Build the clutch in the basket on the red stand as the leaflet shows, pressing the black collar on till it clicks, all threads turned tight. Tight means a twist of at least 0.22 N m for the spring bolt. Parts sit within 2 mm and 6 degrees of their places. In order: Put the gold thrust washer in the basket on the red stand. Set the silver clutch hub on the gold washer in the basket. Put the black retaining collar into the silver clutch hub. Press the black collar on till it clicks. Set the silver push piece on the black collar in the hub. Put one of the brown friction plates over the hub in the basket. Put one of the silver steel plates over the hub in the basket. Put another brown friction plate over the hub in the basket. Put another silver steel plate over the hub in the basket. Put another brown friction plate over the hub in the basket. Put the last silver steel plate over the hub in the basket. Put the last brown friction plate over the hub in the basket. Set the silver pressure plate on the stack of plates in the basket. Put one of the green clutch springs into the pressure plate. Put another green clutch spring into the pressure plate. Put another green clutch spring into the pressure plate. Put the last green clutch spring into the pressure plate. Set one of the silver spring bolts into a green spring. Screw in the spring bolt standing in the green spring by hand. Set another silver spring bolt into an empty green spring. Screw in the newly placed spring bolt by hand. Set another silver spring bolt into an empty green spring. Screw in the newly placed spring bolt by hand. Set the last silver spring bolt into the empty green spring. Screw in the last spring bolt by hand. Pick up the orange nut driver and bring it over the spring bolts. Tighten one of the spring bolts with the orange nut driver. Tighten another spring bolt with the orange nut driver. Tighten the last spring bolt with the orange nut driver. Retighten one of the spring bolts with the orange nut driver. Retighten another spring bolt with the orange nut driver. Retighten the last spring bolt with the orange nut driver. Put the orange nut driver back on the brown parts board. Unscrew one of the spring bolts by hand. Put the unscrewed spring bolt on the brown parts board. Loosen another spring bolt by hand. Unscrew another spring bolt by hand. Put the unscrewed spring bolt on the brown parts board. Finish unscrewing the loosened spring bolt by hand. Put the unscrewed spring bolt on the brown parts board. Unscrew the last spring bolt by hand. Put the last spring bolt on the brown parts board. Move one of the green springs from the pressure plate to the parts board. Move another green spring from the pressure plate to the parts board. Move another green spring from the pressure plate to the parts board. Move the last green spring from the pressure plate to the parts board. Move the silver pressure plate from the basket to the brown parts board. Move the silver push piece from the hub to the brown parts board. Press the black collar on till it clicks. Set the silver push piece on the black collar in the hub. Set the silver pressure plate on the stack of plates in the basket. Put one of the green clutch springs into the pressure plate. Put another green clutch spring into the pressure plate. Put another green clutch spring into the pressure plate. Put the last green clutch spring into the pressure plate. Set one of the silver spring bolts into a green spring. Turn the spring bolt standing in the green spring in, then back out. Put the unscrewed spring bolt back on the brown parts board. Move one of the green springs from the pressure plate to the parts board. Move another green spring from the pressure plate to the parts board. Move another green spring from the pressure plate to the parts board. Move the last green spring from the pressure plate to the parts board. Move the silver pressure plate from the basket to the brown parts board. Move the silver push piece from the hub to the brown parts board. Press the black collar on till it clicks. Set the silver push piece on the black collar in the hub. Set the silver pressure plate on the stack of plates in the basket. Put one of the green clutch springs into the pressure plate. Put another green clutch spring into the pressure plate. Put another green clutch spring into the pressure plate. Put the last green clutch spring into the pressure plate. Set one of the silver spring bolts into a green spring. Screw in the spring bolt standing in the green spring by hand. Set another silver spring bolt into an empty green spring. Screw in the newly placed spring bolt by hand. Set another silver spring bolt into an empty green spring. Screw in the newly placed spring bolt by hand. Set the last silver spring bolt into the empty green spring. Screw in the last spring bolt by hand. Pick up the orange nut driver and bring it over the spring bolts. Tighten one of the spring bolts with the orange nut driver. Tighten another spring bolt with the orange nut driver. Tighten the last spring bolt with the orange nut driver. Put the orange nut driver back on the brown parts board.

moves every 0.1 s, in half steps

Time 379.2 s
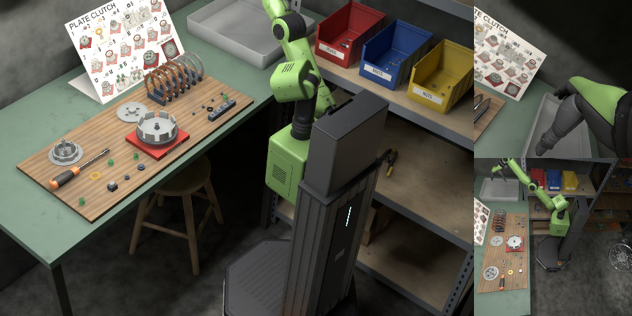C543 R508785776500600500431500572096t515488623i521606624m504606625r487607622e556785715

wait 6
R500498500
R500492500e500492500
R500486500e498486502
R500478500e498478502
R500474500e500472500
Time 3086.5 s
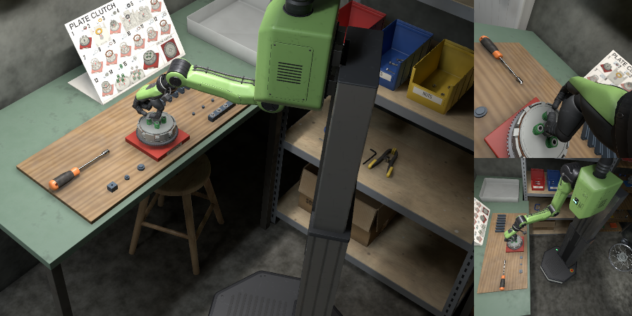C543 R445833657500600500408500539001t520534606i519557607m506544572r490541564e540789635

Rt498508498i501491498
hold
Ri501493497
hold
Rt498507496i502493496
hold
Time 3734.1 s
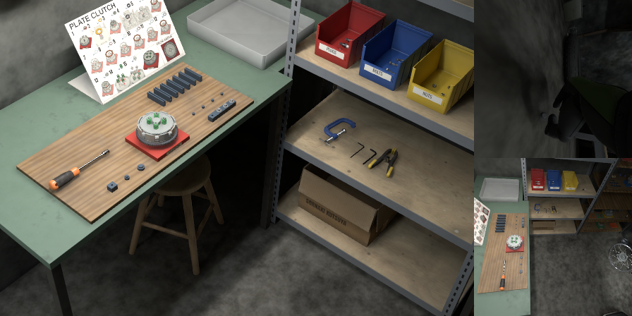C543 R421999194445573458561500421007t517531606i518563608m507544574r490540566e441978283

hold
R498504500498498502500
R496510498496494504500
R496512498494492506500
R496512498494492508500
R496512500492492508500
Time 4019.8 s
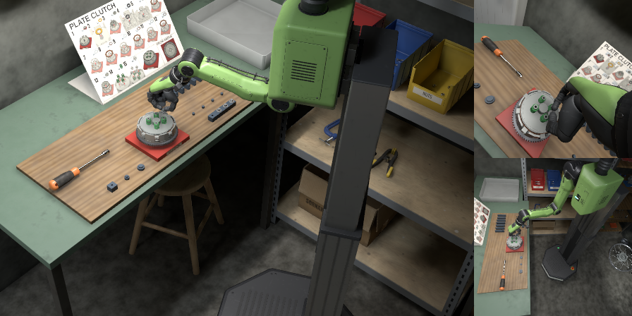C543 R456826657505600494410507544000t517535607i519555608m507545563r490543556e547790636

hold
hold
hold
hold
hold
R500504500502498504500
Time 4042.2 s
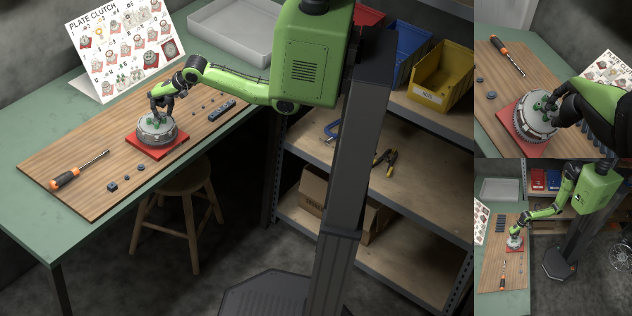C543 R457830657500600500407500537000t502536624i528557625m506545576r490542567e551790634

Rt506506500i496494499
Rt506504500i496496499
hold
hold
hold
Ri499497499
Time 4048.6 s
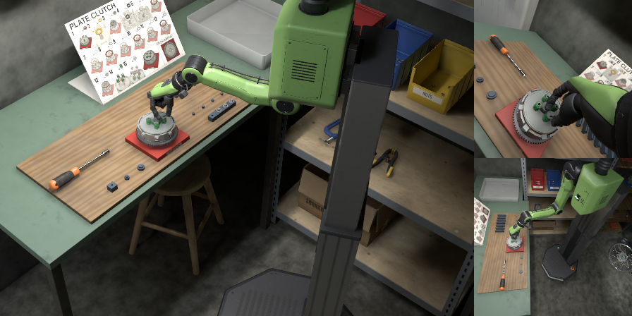C543 R456830657500600500407500537000t502537625i527556624m506545575r490540567e551790634

Rt506504500i497496499
Ri497498499m500500501
Rt506502499i497499499
Rt507502499i496499499r500500501
Rt508501499i495499499
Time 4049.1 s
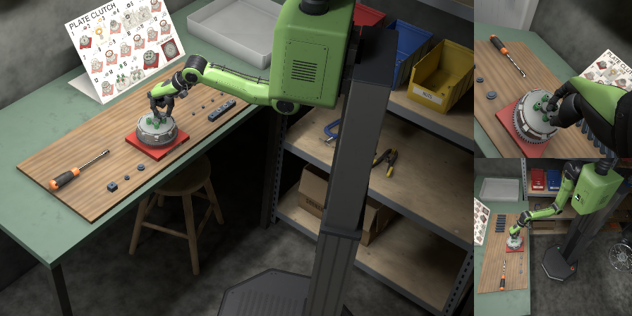C543 R456830657500600500407500537000t506536625i523557625m506545576r490540568e551790634

Rt509502499i495499499m500500501
Rt509503499i495499499
Rt509503499i496498499
hold
Rt504498500i497503500
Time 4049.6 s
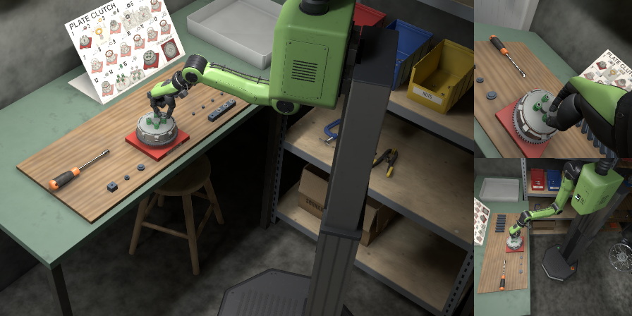C543 R456830657500600500407500537004t514533625i517560624m506545577r490540568e551790634

Rt502496500i498506500
Rt502495500i499506500
Rt498497500i503504500
Rt491500500i508500500
Rt486504500i512496500
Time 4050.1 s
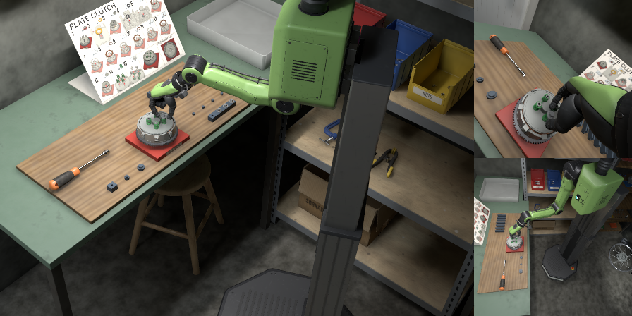C543 R456830657500600500407500537011t510529625i521565625m506545577r490540568e551790634

Rt487507500i511494500
Rt494507500i506493500
Rt501508500i500493500
Rt506507499i496493499
Rt507505500i496495499
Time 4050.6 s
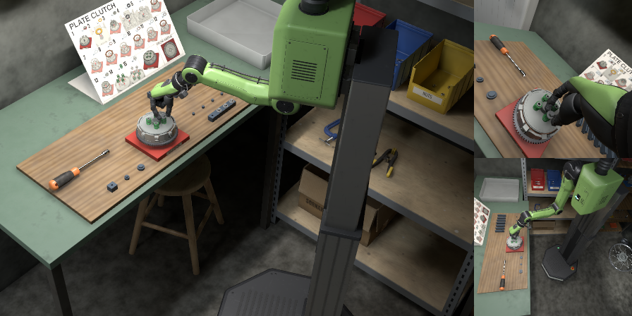C543 R456830657500600500407500537000t503538625i527555625m506545577r490540568e551790634

hold
Rt505502500i497498499
Rt506502499i496499499
Rt507501499i495499499
Rt509501499i495499499
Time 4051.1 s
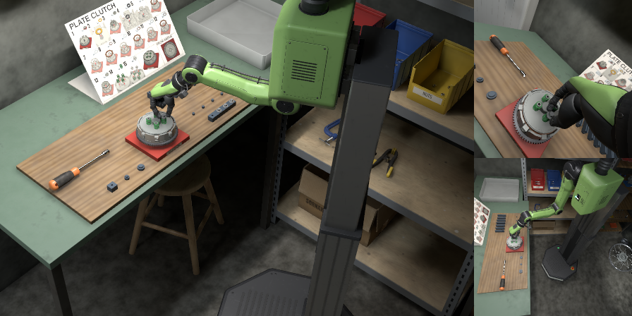C543 R456830657500600500407500537001t506535624i522558625m506545577r490540568e551790634

Rt509502499i495499499
Rt509503499i495498499
Rt508504499
Rt505499500i497502500
Rt503497500i498504500
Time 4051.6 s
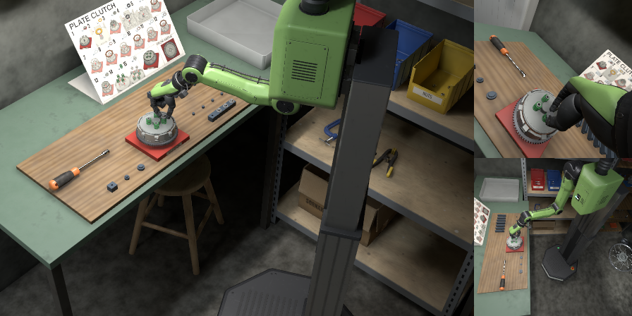C543 R456830657500600500407500537006t515532625i516561625m506545577r490540568e551790634

Rt502495500i499506500
Rt499496500i501505500
Rt493498500i506502500
R500500500t488503500i511498500
Rt487507500i513494500
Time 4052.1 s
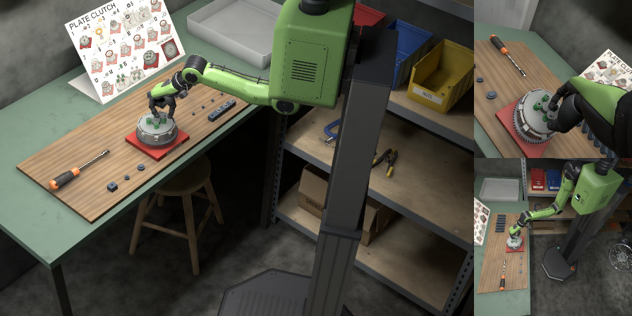C543 R456830657500600500407500537010t507529625i524564625m506545577r490540568e551790634

Rt491508500i508493500
Rt498507500i502493500
Rt504507499i497493499
Rt506507499i495493498
Rt506503500i497497499
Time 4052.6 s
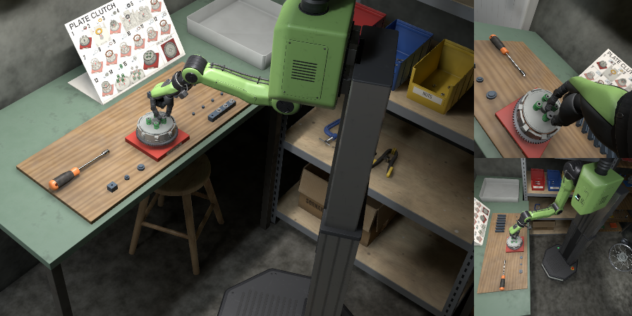C543 R456830657500600500407500537000t503538624i526555624m506545577r490540568e551790634

Ri497498499
Rt506501500i497499499
Rt507501499i496499499
Rt508501499i495499499
Rt509502499i495499499
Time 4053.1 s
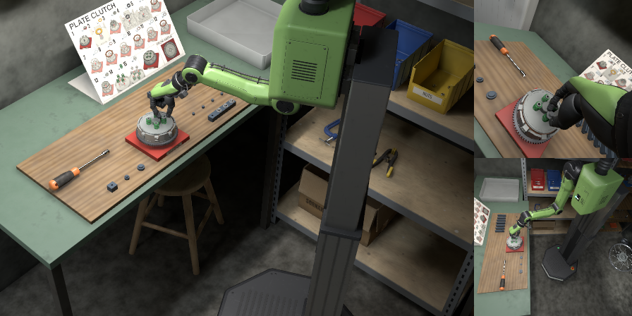C543 R456830657500600500407500537002t507534624i521559625m506545577r490540568e551790634

Rt509503499i495498499
Rt509504499i496497499
Ri497497499
Rt504498500i498503500
Rt503495500i499506500
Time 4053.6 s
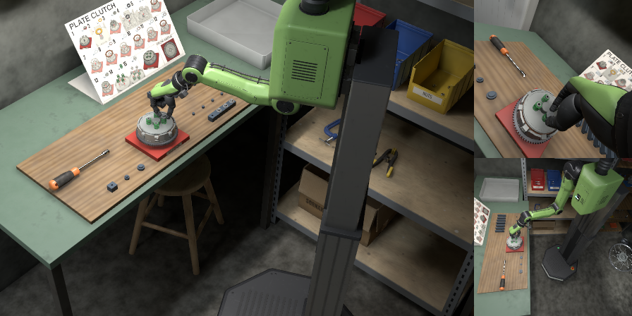C543 R456830657500600500407500537006t515532625i516561625m506545577r490540568e551790634

Rt501495500
Rt496497500i504504500
Rt489501500i509499500
Rt486505500i512495500
Rt488507500i510493500
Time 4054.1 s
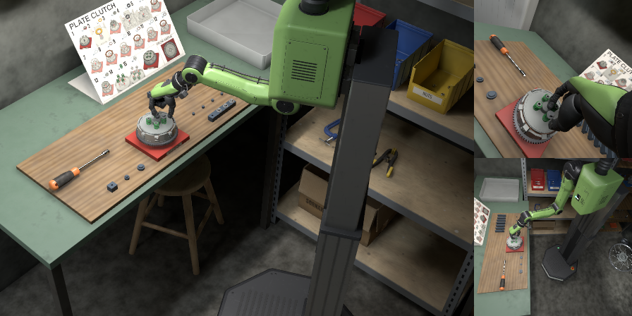C543 R456830657500600500407500537008t504531625i526563625m506545577r490540568e551790634

Rt496508500i505493500
Rt502508499i499494499
Rt506508499i496493499
Rt506504500i496496499
hold
Rt506502500i497499499
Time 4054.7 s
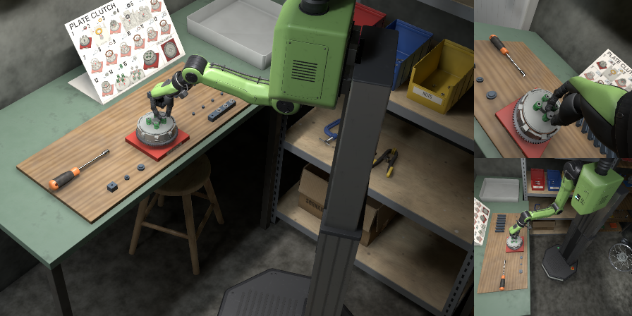C543 R456830657500600500407500537000t504538625i526556625m506545577r490540568e551790634

Rt506501499i496499499
Rt508501499i495499499
Rt509501499i495499499
Rt509502499i495499499
Rt509503499i495498499
